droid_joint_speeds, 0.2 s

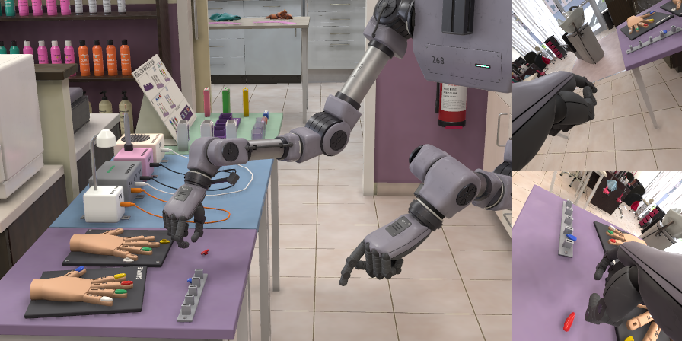R joints 29 11 68 23 -62 -22, 634 -332 40, 1 0 -100, 96 27 1, 12, tips 16 27 108, 23 65 109, 5 44 74, -11 40 66, -27 38 60. L joints 23 1 94 22 -79 -20, 597 211 124, 5 -12 -99, -91 41 -9, 0, tips 27 -83 88, 26 -110 121, 5 -41 64, -11 -37 59, -27 -37 55. Torso joints 498. Base. Camera 1570 1048 739, -61 -73 -30, -76 64 -2

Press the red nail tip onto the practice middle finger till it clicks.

[-0.32, -0.28, 0.35, -1.32, 0.14, 1.79, 0.87, 0.000, 0.004, 0.000, -0.001, -0.011, 0.000, 0.000, 0.000, 0.005, 0.001, -0.005, -0.001, 0.001, 0.001, -0.006, 0.00, 0.00, 0.00, 0.00, 0.00, 0.00, 1.00, 0.000, 0.000, 0.000, 0.000, 0.000, 0.000, 0.000, 0.000, 0.000, 0.000, 0.000, 0.000, 0.000, 0.000, 0.000, 0.000, 0.000, 0.000, 0.00]
